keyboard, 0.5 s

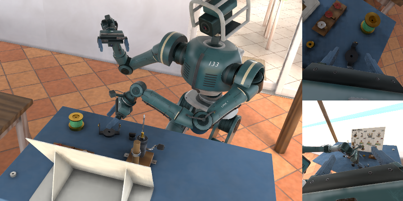R -115 621 1333, 25 18 -95, -97 -3 -26, 110. L -113 884 1135, -58 82 -5, -9 0 100, 80. Base. Camera 970, 5 56 83, 100 -9 0

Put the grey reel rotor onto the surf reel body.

L> d1 f30 w2
